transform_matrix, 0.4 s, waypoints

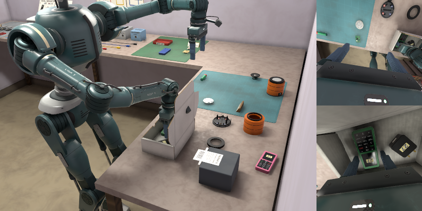R 463 39 20, 1 -1 -100, 2 -100 1, 63. L 482 296 288, 0 0 -100, 0 -100 0, 110. Base. Camera 924 -888 738, -42 76 -49, 89 46 -5
right matrix: 1.000 0.015 0.010 0.463 0.015 -1.000 -0.007 0.039 0.010 0.007 -1.000 0.020; gripper: 0.063
left matrix: 1.000 0.000 0.000 0.482 0.000 -1.000 0.000 0.296 0.000 0.000 -1.000 0.288; gripper: 0.110
base: 0.000 0.000 0.000

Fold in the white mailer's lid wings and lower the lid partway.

right matrix: 1.000 0.024 0.011 0.463 0.024 -1.000 -0.007 0.039 0.010 0.007 -1.000 0.046
left matrix: 0.994 -0.113 0.002 0.486 -0.113 -0.993 -0.047 0.289 0.008 0.046 -0.999 0.284; gripper: 0.070
